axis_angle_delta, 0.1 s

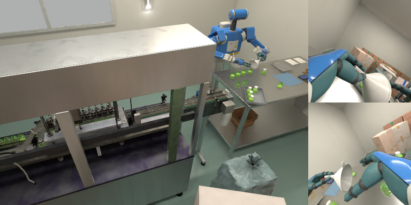R 553 -123 1145, 1 96 -28, 100 -1 3, 96, tips 15 -13 123, 22 106 124, 4 106 126. L 554 51 1156, 48 -85 -20, -87 -47 -11, 7, tips 15 -34 124, 23 -53 125, 6 -60 125. Base. Camera 2154 -1718 2236, -73 25 -63, 32 95 0

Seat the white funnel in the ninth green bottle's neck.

right position: -1.2 0.5 0.4; rotation: 0.97 0.21 0.07 5.9; thumb: 0.0 0.1 0.0; index: 0.0 0.0 0.0; middle: 0.0 -0.1 0.0
left position: -1.8 -0.8 0.0; rotation: -1.00 0.01 0.01 5.5; gripper: 0.0; thumb: -0.1 -1.2 -0.4; index: 0.0 0.2 -0.1; middle: 0.1 0.9 -0.4
